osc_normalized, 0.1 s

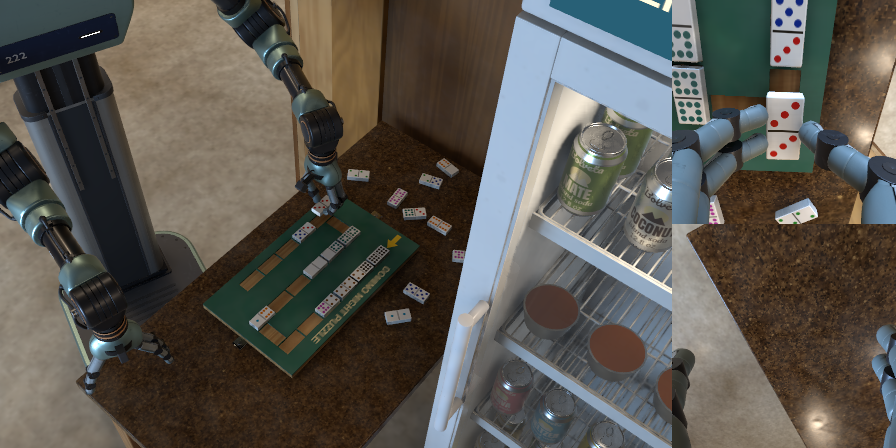R 579 -107 110, 0 0 -100, 0 100 0, 126, tips 0 -75 146, 12 74 147, -12 74 147. L 362 417 65, 0 0 -100, -94 -35 0, 21, tips 0 19 145, 12 -19 146, -12 -19 146. Base. Camera 1370 -104 1398, -55 30 -78, 48 88 0

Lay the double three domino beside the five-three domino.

[0.000, 0.000, 0.000, 0.000, 0.000, 0.000, -1.00, 0.000, 0.000, 0.000, 0.000, 0.000, 0.000, 0.000, 0.000, 0.000, 0.006, -0.018, -0.044, 0.006, -0.003, -0.007, 0.90, 0.000, 0.000, 0.000, 0.000, 0.000, 0.000, 0.000, 0.000, 0.000, 0.000, 0.000, 0.000]
